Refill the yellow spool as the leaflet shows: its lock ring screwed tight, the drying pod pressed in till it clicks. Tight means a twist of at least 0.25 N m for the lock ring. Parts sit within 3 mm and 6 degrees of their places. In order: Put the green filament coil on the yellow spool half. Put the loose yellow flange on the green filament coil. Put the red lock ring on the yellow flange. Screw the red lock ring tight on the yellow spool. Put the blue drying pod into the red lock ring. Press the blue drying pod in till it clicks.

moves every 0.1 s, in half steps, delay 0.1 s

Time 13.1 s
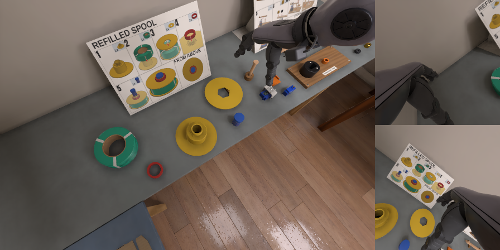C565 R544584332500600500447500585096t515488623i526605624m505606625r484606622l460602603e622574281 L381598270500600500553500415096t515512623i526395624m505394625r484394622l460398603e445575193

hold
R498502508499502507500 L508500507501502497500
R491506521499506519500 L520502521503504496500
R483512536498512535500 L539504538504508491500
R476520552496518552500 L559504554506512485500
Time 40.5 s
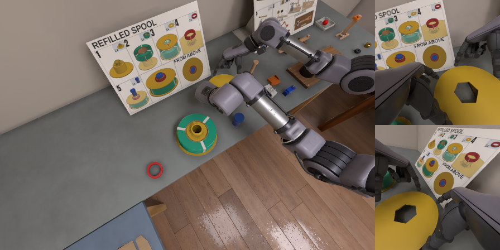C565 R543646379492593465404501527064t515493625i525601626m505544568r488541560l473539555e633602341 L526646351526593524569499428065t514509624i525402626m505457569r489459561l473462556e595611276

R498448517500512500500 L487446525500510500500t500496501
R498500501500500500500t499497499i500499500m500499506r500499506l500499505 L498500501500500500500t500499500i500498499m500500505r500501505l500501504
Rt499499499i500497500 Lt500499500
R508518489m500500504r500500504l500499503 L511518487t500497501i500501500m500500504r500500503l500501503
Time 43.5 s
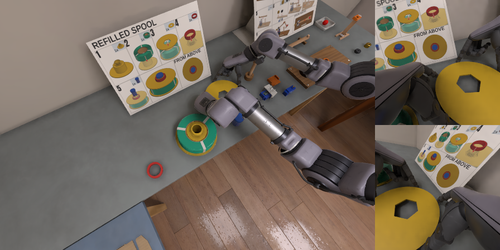C565 R545656377491593466404501529071t515488623i526605625m505543575r489540566l473538560e635605338 L525656345527593524568499427071t515512623i526395625m505457574r489460566l473462560e595614270

R497500495 L503500505
R497500495 L503500505
R497500495 L505500504
R497500495 L505500504
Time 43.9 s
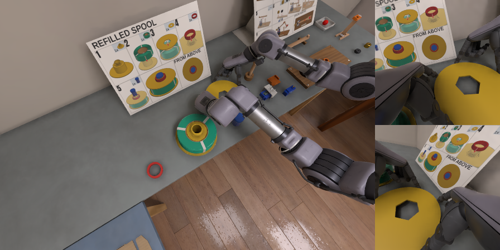C565 R544656376491593466404501529072t514487623i526605625m505543575r489540566l473538560e635605337 L525656346527593524568499427073t514513622i526395624m505457574r489460566l473462560e595614271

Li500501500
Rt502503501i500495501 L502500504t502491503i500502501
R498500496t502506502i499493502m500500498r500500498l500500498 Lt502488503i500505501m500500498r500500498l500500498
Rt502507502m500500497r500500497 L503500505m500500497r500500497
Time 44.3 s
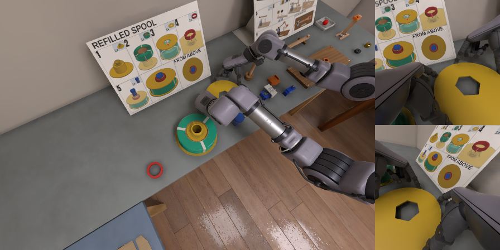C565 R544656376491593466404501529072t513486622i526604625m505543575r489540566l473538560e635605337 L526656346527593524568499427072t513512623i526395625m505457574r489460566l473462560e595614271

Rm500500497l500500497 Lm500500497r500500497l500500497
Rm500500497r500500497 Lm500500497r500500497
R497502495t503506502m500500497r500501498l500500498 L505500504t504491503m500500497l500499498
Lr500499498
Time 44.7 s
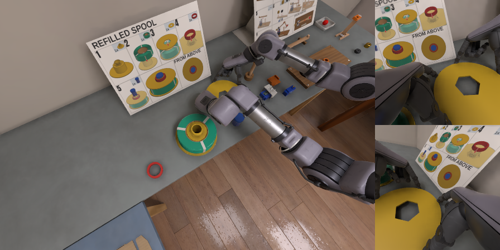C565 R544656376491594466404501529071t513487622i526603625m505543571r489540562l473538557e635605337 L526656346527594524568499427070t512511623i526396624m505457570r489460562l473462556e595614272

hold
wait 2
R499500494 Lt505491502i499504502l500500499
R499492494 L505492504
R497482495 L503480505
